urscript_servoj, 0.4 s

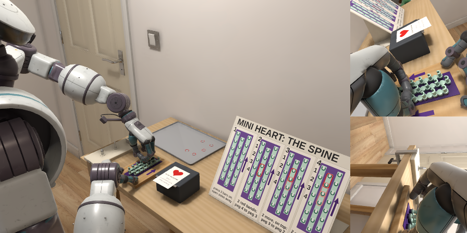R joints 25 14 -50 127 13 -53 -62, 463 190 29, 76 20 -62, -20 98 7, 43, tips 13 15 151, 21 103 153, 8 55 93. L joints 106 69 -111 116 100 -30 -32, 563 225 44, -3 -8 -100, -42 91 -6, 0, tips 25 -49 133, 29 -63 135, 8 -54 81. Torso joints 476. Camera 20 -893 832, 48 76 -44, 83 -55 -5
servoj([0.4393, 0.2495, -0.8791, 2.2124, 0.2195, -0.9296, -1.0878]) # right
rq_move(162) # right
set_thumb([0.013, 0.015, 0.151]) # right
set_index([0.021, 0.103, 0.153]) # right
set_middle([0.008, 0.055, 0.093]) # right
servoj([1.8520, 1.2010, -1.9384, 2.0176, 1.7533, -0.5213, -0.5597]) # left
rq_move(255) # left
set_thumb([0.025, -0.049, 0.133]) # left
set_index([0.029, -0.063, 0.135]) # left
set_middle([0.008, -0.054, 0.081]) # left
set_torso([0.476])

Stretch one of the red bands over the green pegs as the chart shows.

servoj([0.4473, 0.2481, -0.8826, 2.1883, 0.2284, -0.9435, -1.0892]) # right
rq_move(194) # right
set_thumb([0.024, 0.019, 0.152]) # right
set_index([0.026, 0.097, 0.153]) # right
set_middle([0.009, 0.055, 0.093]) # right
servoj([1.8594, 1.2028, -1.9437, 2.0579, 1.6934, -0.5157, -0.4875]) # left
set_thumb([0.026, -0.060, 0.127]) # left
set_index([0.031, -0.051, 0.127]) # left
set_middle([0.008, -0.055, 0.079]) # left
